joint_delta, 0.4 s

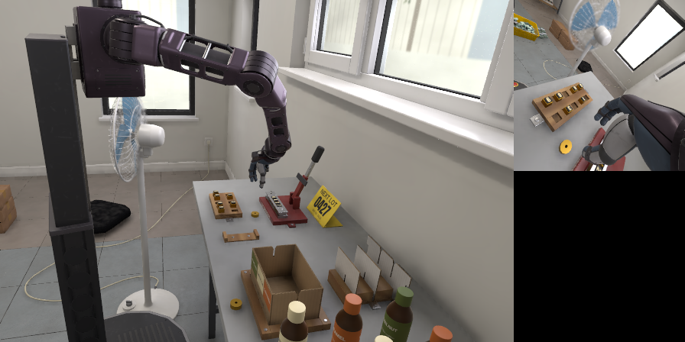R joints 83 36 -136 79 -18 28 76, 457 -140 135, 0 0 -100, 2 100 0, 42, tips 13 12 104, 20 67 106, 5 67 105, -9 34 55, -18 33 50. Torso joints 906. Base. Camera -94 -1102 612, 46 81 -37, 88 -47 6

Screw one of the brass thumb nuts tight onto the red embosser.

R501501501502497499503499t500500500i500500500m500500500r500500500l500500500 T458 B500500500
